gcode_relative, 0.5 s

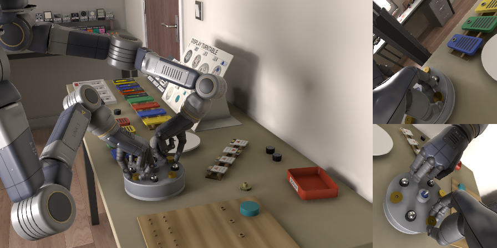R 372 -38 66, 0 0 -100, 100 -6 0, 15, tips 15 32 124, 24 64 126, 6 61 125, -10 43 56, -22 42 51. L 475 46 64, 0 0 -100, 99 -16 0, 15, tips 15 -32 124, 23 -63 126, 6 -61 125, -10 -43 56, -22 -41 51. Base. Camera 344 -1062 596, 15 92 -36, 99 -17 -2

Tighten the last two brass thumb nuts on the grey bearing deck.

T1 G91 G1 X1.6 Y0.5 Z-0.4 A0.2 B-0.1 C25.6 S24.2
T1 M100 (thumb) 0.1 -16.2 3.3
T1 M100 (index) 1.4 13.2 2.1
T1 M100 (middle) 0.0 9.1 1.1
T2 G91 G1 X0.1 Y0.1 Z-0.4 A0.0 B-0.2 C25.3 S24.5
T2 M100 (thumb) -1.8 16.7 3.1
T2 M100 (index) 1.3 -11.2 2.3
T2 M100 (middle) 0.1 -8.5 2.1
